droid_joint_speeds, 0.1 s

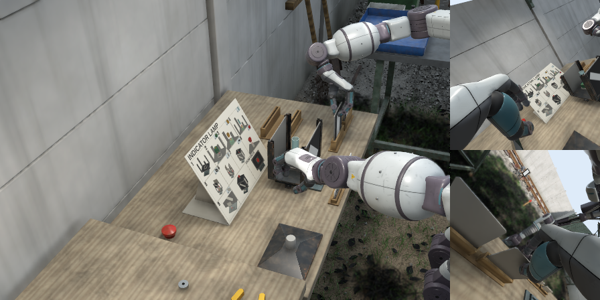R joints 78 56 -79 90 115 -101 -153, 555 -302 913, -3 41 -91, -100 0 4, 0, tips 22 47 153, 33 65 154, 9 66 154. L joints 68 103 -73 130 60 -9 26, 529 409 1091, 38 -18 -91, -82 38 -42, 37, tips 22 -29 153, 34 -87 155, 9 -87 155. Torso joints 532. Base. Camera 170 1526 2029, 37 -73 -57, -91 -41 -6

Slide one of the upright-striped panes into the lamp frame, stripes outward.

[0.08, 0.06, 0.09, 0.13, 0.08, -0.11, 0.13, 1.00, 0.000, 0.000, 0.000, 0.000, 0.000, 0.000, 0.000, 0.000, 0.000, 0.00, 0.01, -0.01, 0.01, 0.00, 0.01, 0.00, 0.69, 0.000, 0.000, 0.000, 0.000, 0.000, 0.000, 0.000, 0.000, 0.000, 0.000, 0.000, 0.000, 0.00]
